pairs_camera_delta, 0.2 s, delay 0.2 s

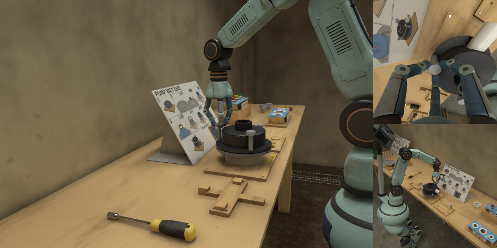R 117 -4 995, 4 97 23, 87 8 -49, 22, tips 0 -19 147, 17 9 146, -15 11 146. Base. Camera 372, -4 -97 -23

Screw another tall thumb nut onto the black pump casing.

position x=+0 y=-1 z=+0 rotation rx=+0.2 ry=+5.8 rz=+1.4 grip=-15 thumb thumb_x=+0 thumb_y=+9 thumb_z=-4 index index_x=-12 index_y=-5 index_z=-6 middle middle_x=+9 middle_y=-7 middle_z=-5 | base forward=+0 left=+0 turn_left=+0.0
